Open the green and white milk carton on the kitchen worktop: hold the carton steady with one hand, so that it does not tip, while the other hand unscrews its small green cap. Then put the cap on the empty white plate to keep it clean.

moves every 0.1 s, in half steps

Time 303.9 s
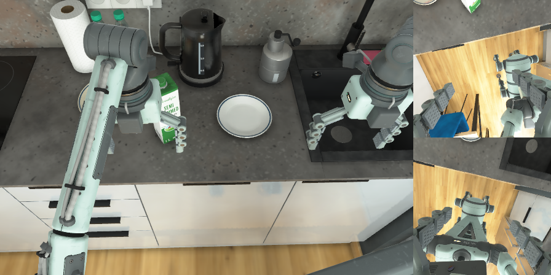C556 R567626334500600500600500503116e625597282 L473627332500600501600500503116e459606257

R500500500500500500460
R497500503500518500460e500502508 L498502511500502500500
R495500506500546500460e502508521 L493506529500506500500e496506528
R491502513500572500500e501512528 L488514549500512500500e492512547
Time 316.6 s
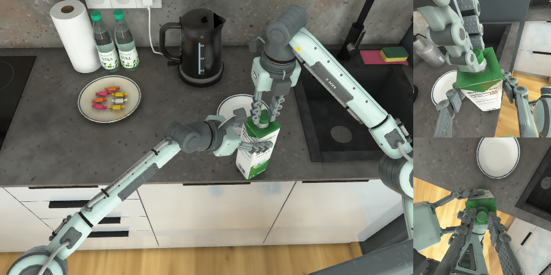C556 R535646368500600500596500528026e592624318 L533665367572556542550500414066e433639278

R499496499500460500500
hold
R500500500500498500500
hold
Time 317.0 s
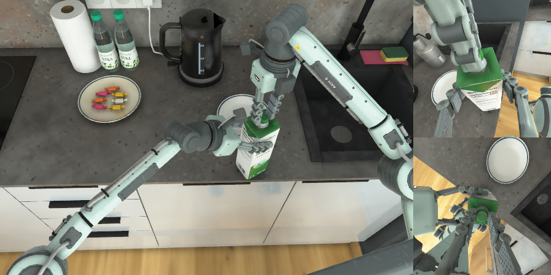C556 R535646368500600500589500545026e591624318 L533665367572556541550500413066e433639278

hold
R501478499509500505500
R503454497517500511500 L500498500
R504442498520500513500e537464477 L497488500
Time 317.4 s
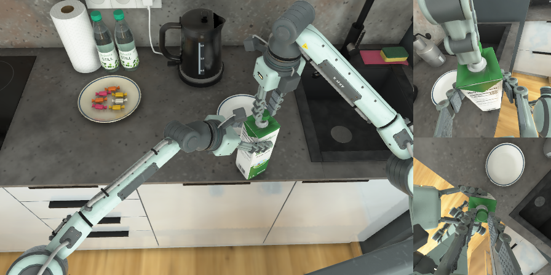C556 R535641368496600507589500545026e595621316 L533665367572556541550500413066e433639278

R503444506520500516500e534468477 L490478505
R504456520519500515500e531480487 L472474515
R504472537519500515500e530492497 L453480522
R505490559525500517500 L432488533
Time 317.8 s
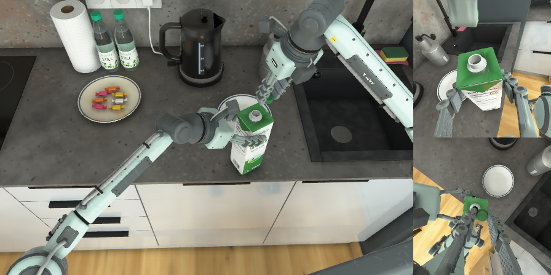C556 R536631372485597522589503546026e602616313 L527661370572556541550500413066e432640277

R506504576526500519500 L419494537
R507520587 L415496542
R504540588499498501500 L414498540
R500570568491498495500 L413500542
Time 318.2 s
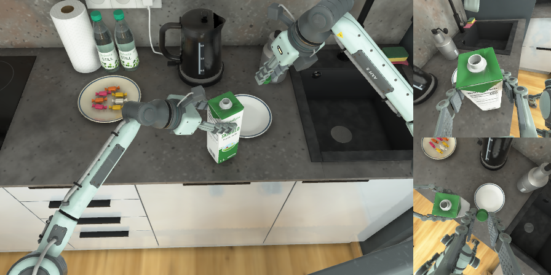C556 R538634388477592532588506546026e603622318 L511661377572556541550500413066e430645278

R500594544491500495500 L414498540
R501602531491500495500 L418494539
R501602528490500496500 L418496539
R500602530488500495500 L417498540
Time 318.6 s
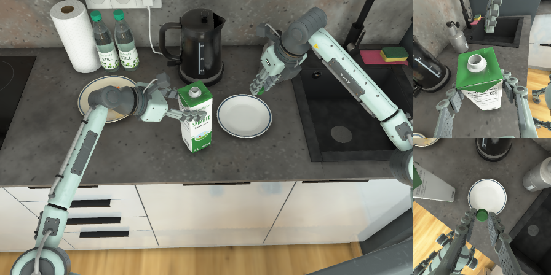C556 R538657399481595524588506547026e602631326 L490661388572556541550499413066e430648282

R500604530488498495500 L417498540
R500602530491498495500 L426500536
R501600528491500495500 L440504529
R500588524491500495500 L460510520
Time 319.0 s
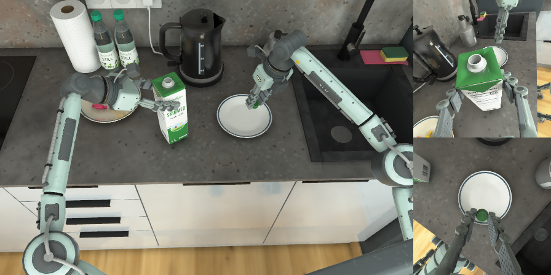C556 R538680406484598515588507547026e599643332 L474662396572556541550500413066e433648288

R499574521493500496500 L474516511
R501554514496500499500 L487514505
R502538510499500499500 L496508502
R503518506 L501502499
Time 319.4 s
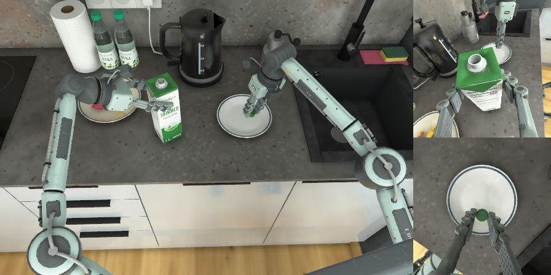C556 R538694409486598511588507547026e595651334 L470665398572556541550500413066e433650290

L500500497
R500500500
hold
R500502500 L500502500500500500540
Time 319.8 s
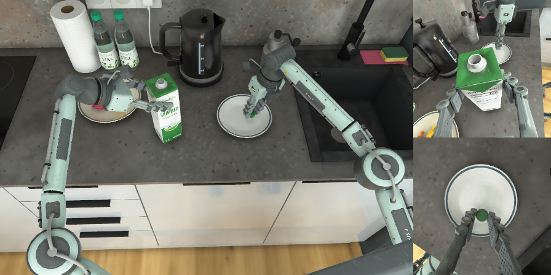C556 R538694410486598511588507547026e594651334 L470665398572556542550500414066e433650289

R500512500 L500502500500500500540
R500526500 L500502500500500500540
R500532500e512504505 L500502500500500500540
R500530500e507502504 L500502500500500500540
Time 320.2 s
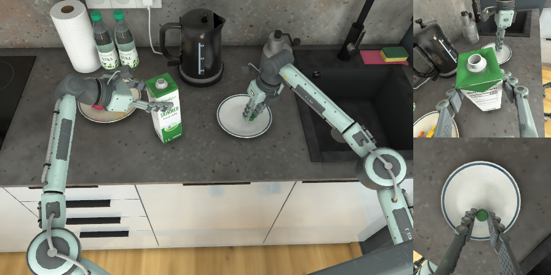C556 R538698409487598511588507547026e596653335 L470665398572556542550500414066e433650289

R501520501e507504504 L500500500500500500539
R500514500
R500506500
hold
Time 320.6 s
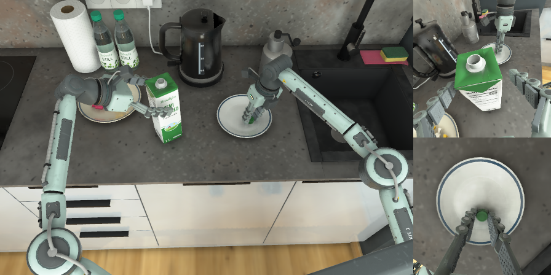C556 R538703410486598511588507547026e598653336 L470665398572556542550500414108e433650289

R500500500
hold
hold
hold
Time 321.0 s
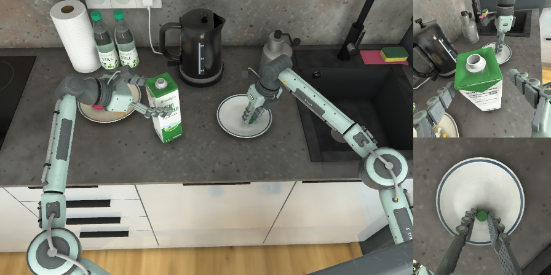C556 R538703410486598511588507547026e598653336 L470665398572556542550500414108e433650289

R500500500499500499518
hold
hold
hold
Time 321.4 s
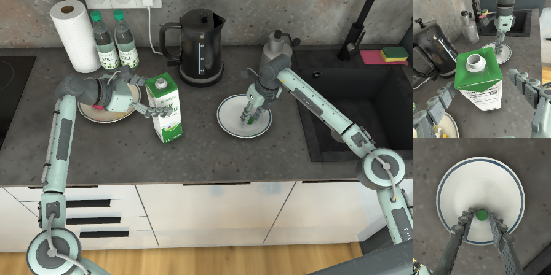C556 R538703410487599511588507547036e597654336 L470665398572556542550500414108e433650289

hold
hold
R501490499 L493498496
R504474498 L480496487
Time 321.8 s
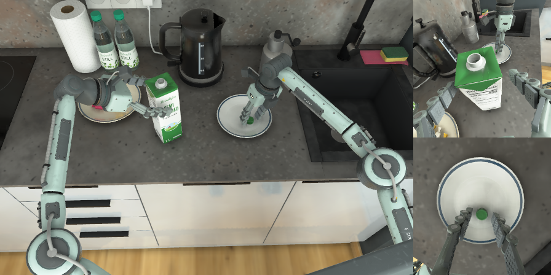C556 R538701409487599511588507547044e597653336 L469665397572556542550500414108e433650289

R508454491 L461492475
R515434478 L443488464
R523424466 L432484459
R526428456 L430484458
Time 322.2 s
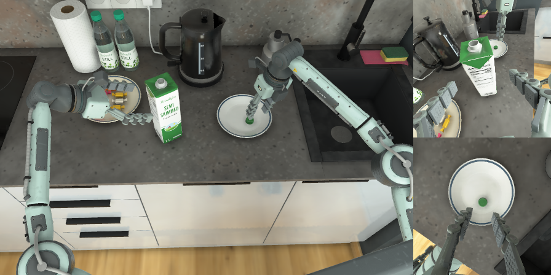C556 R542687404487599511588506546044e602646334 L456662389572555542550500414108e430651284

R528442455 L438486462
R524454462 L449490470
R516470474 L465494482
R505488488 L486498492
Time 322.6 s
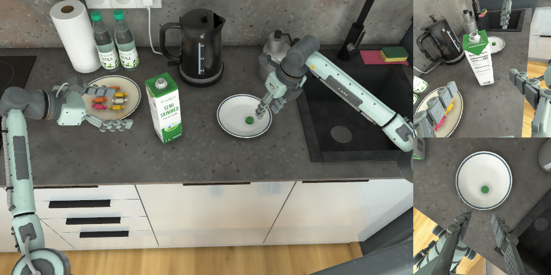C556 R546678397487598511588506546044e612638331 L446660383572555542550500414108e429652281

R501500499
hold
R500500500
hold
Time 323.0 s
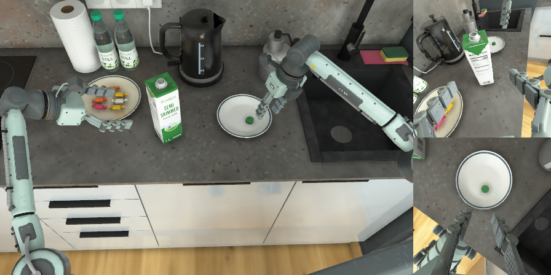C556 R546678397487599511588507546044e612638331 L446660383572556542550500414108e428652281

hold
hold
hold
hold
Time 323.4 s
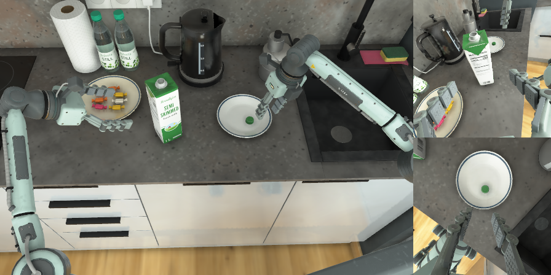C556 R546678397487599511588507547044e612638331 L446660384572556542550500414108e429652281

hold
hold
hold
hold
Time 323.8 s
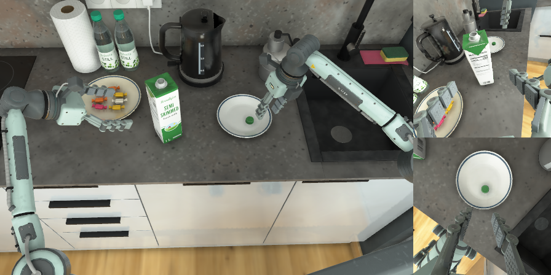C556 R546678397487599511588507547044e612638331 L446660384572556542550500414108e429652281

done
